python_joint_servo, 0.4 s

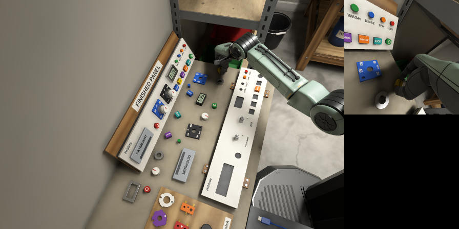R joints 56 20 75 -13 -60 21, 425 -541 874, 0 0 -100, 27 -96 0, 10, tips 20 35 149, 21 76 151, 8 52 90, -13 48 80. Torso joints 763. Camera 562 160 1646, 10 -51 -85, -99 -2 -10
arm.servo_j([0.971, 0.350, 1.314, -0.221, -1.052, 0.372])
arm.gripper.move(0.010)
arm.move_thumb(0.020, 0.035, 0.149)
arm.move_index(0.021, 0.076, 0.151)
arm.move_middle(0.008, 0.052, 0.090)
arm.move_ring(-0.013, 0.048, 0.080)
torso.move(0.763)

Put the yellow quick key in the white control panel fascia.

arm.servo_j([0.971, 0.351, 1.323, -0.220, -1.061, 0.370])
arm.gripper.move(0.000)
arm.move_thumb(0.021, 0.045, 0.146)
arm.move_index(0.022, 0.066, 0.148)
arm.move_middle(0.008, 0.053, 0.083)
arm.move_ring(-0.013, 0.048, 0.074)
